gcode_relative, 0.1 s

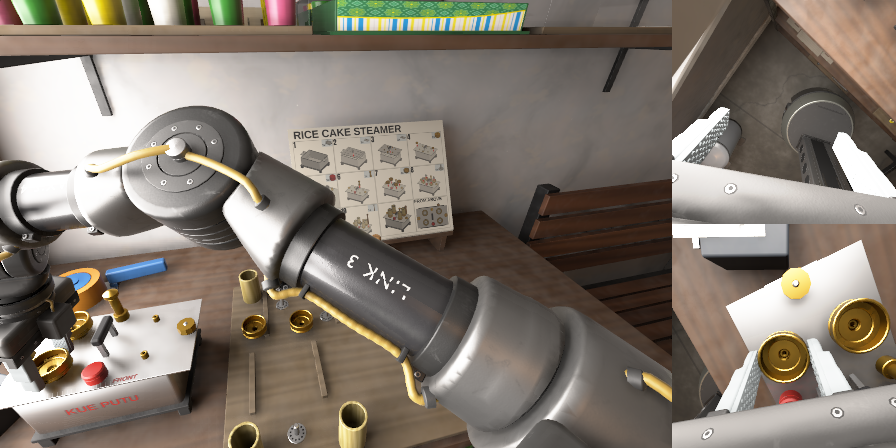R 581 134 139, 10 16 -98, 85 -53 0, 49. L 359 396 281, 0 0 -100, 10 -99 0, 110. Base. Head -34 32. Camera 122 -51 543, 70 -48 -52, -56 -83 0

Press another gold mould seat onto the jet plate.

T1 G91 G1 X0.0 Y0.0 Z6.0 A0.0 B0.0 C0.0 S38.7
